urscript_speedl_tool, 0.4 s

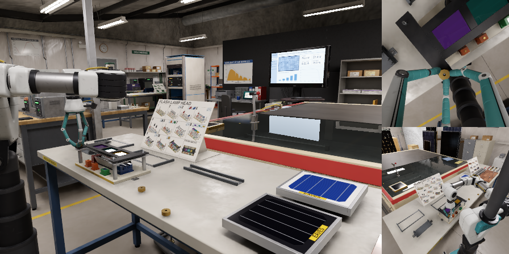R -506 275 1134, 0 100 1, -35 1 -94, 18, tips 0 -18 199, 9 11 198, -11 8 198. Base. Camera 374, 0 18 98, 100 2 0

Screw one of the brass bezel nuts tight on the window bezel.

speedl(in_tool([-0.007, -0.003, 0.001, -0.01, 0.01, 0.85]), a=5)
rq_move(237)
set_thumb([0.000, -0.008, 0.005])
set_index([0.022, -0.013, 0.010])
set_middle([-0.010, 0.017, 0.011])
set_base([0.000, 0.000, 0.000])
